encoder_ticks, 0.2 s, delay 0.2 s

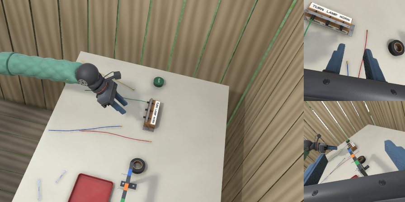R joints -44 52 65 127 -75 33 -9, 528 -655 1070, 95 30 -7, 26 -91 -31, 110. L joints 69 7 -64 81 -121 61 17, 902 -277 925, 39 -61 -69, -78 -62 12, 36. Torso joints 563. Camera 240 -867 2114, 51 35 -78, 70 -70 14
1545,2641,2785,3490,1195,2426,1951,110,2837,2130,1314,2970,667,2743,2245,36,563

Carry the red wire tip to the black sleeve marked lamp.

1544,2641,2785,3491,1194,2426,1952,110,2871,2006,1258,2803,641,2765,2232,18,563
